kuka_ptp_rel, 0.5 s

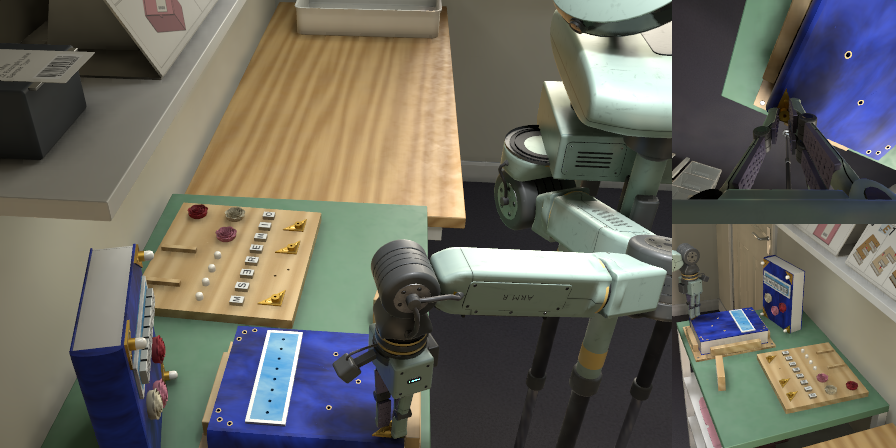R joints -113 104 78 95 75 100 -11, 457 456 100, 0 0 -100, 43 -90 0, 12. Torso joints 606. Base. Camera 473 1080 867, 8 -81 -58, -100 -10 -1

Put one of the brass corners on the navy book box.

PTP_REL {A1 -0.03, A2 -0.32, A3 0.36, A4 0.32, A5 0.38, A6 -0.39, A7 -0.11}
GRIP(23.7)
